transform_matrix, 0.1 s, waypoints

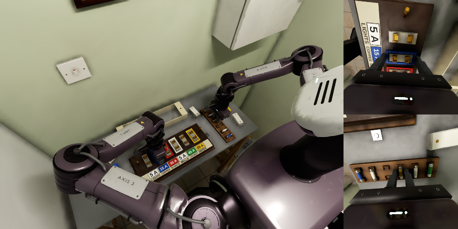R 432 -219 879, 0 0 -100, 100 0 0, 20. L 404 177 900, 0 0 -100, 100 0 0, 81. Base. Camera 83 298 1734, 48 -30 -82, -51 -86 2
right matrix: -0.002 1.000 -0.004 0.432 1.000 0.002 0.002 -0.219 0.002 -0.004 -1.000 0.879; gripper: 0.020
left matrix: 0.000 1.000 0.001 0.404 1.000 0.000 0.001 0.177 0.001 0.001 -1.000 0.900; gripper: 0.081
base: 0.000 0.000 0.000

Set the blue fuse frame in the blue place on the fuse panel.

right matrix: -0.003 1.000 0.003 0.432 1.000 0.003 -0.002 -0.219 -0.002 0.003 -1.000 0.878; gripper: 0.021
left matrix: -0.008 1.000 0.003 0.404 1.000 0.008 0.001 0.176 0.001 0.003 -1.000 0.898; gripper: 0.092
base: 0.000 -0.001 0.000
